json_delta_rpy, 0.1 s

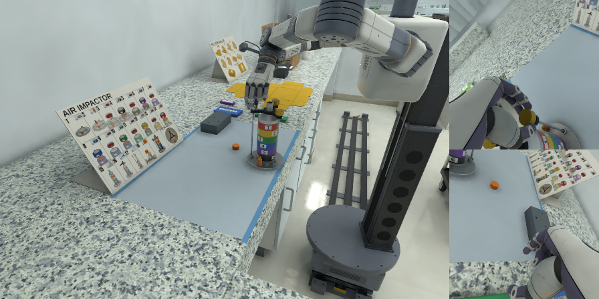R 540 -110 113, 0 0 -100, 66 75 0, 37, tips 15 11 125, 15 82 125, 6 44 74, -10 40 66, -21 39 60. L 512 279 231, 0 0 -100, -26 -97 0, 21, tips 15 -29 124, 24 -65 125, 6 -65 125, -10 -40 64, -21 -39 58. Base. Camera 390 1183 567, 21 -84 -49, -97 -24 0

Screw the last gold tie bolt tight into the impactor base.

{"left": {"position": {"x": -0.3, "y": 0.7, "z": -0.3}, "rotation": {"roll": 0.0, "pitch": 0.1, "yaw": -11.1}, "grip": 0.06, "thumb": {"thumb_x": 0.0, "thumb_y": -1.0, "thumb_z": 0.3}, "index": {"index_x": -0.3, "index_y": 1.1, "index_z": 0.8}, "middle": {"middle_x": -0.1, "middle_y": 1.8, "middle_z": 0.2}, "ring": {"ring_x": 0.0, "ring_y": -0.5, "ring_z": -1.7}, "little": {"little_x": 0.6, "little_y": 0.0, "little_z": -1.2}}}
